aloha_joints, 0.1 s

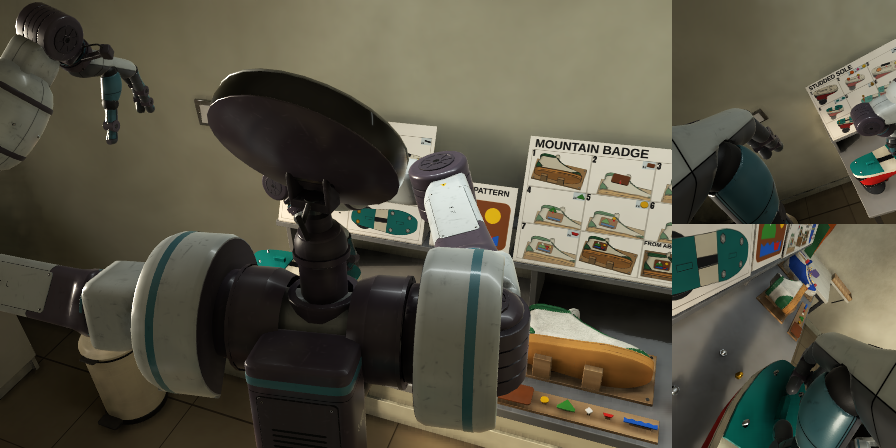R joints 94 -8 -103 63 97 -113 168, 598 188 210, -23 8 -97, -19 -98 -4, 21, tips 24 29 133, 25 87 135, 9 54 92. L joints -3 90 57 114 93 -96 24, 454 521 682, 0 0 -100, -100 0 0, 119, tips 21 14 152, 30 -130 154, 6 -130 154. Torso joints 558. Base. Camera -634 -244 1216, 79 26 -56, 24 -96 -10
[-0.057, 1.565, 0.990, 1.996, 1.620, -1.684, 0.424, 1.00, 0.021, 0.014, 0.152, 0.030, -0.130, 0.154, 0.006, -0.130, 0.154, 1.634, -0.143, -1.794, 1.092, 1.699, -1.974, 2.932, 0.18, 0.024, 0.029, 0.133, 0.025, 0.087, 0.135, 0.009, 0.054, 0.092, 0.558, 0.000, 0.000, 0.000]

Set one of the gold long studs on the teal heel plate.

[-0.057, 1.565, 0.990, 1.997, 1.620, -1.685, 0.425, 1.00, 0.021, 0.014, 0.152, 0.030, -0.130, 0.154, 0.006, -0.130, 0.154, 1.650, -0.128, -1.800, 1.148, 1.678, -1.974, 2.901, 0.13, 0.024, 0.034, 0.133, 0.025, 0.082, 0.135, 0.009, 0.054, 0.092, 0.558, 0.000, 0.000, 0.000]
